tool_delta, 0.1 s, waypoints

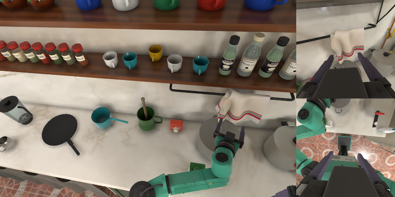R 321 568 72, 0 100 0, 98 0 -19, 80. L 292 737 393, 45 34 82, 88 0 -48, 80. Camera 2076, -8 79 61, 100 10 0

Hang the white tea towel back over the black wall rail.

R499500500500500500500 L500500499
